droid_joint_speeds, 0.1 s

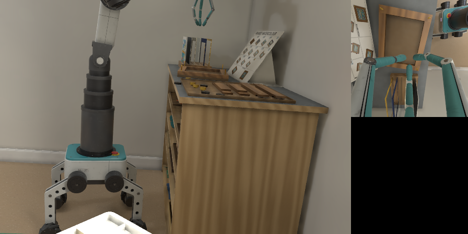R joints 124 10 -100 76 -62 93 102, 517 94 1074, -1 -1 -100, -79 62 0, 20, tips 0 -16 200, 14 8 200, -14 8 200. Torso joints 271. Base. Camera -31 -1728 1016, 24 94 -23, 97 -22 8

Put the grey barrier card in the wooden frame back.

[-0.02, -0.50, -0.01, -0.33, 0.05, -0.09, -0.73, 0.89, 0.000, 0.000, 0.000, 0.000, 0.000, 0.000, 0.000, 0.000, 0.000, 0.000, 0.000, 0.000, 0.00]
